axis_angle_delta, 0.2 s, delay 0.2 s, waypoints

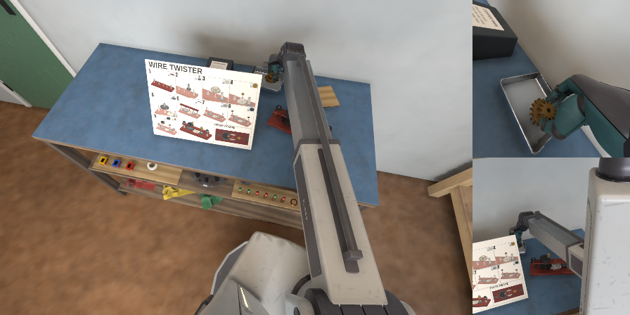R 769 527 910, 0 0 -100, 73 69 0, 30, tips 15 24 122, 25 70 123, 6 67 122, -8 28 65, -17 31 56. Base. Head 34 63. Camera 6 209 1663, 37 26 -89, 57 -82 0

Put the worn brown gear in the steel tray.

position: 0.2 -0.2 -2.0; rotation: 0.82 0.12 -0.56 0.1; gripper: 1.5; thumb: 0.3 2.2 -0.6; index: -0.2 -1.4 -0.3; middle: 0.0 -0.8 -0.3; ring: 0.0 0.0 -0.1; little: 0.0 0.0 0.1
base: 0.0 0.0 0.0
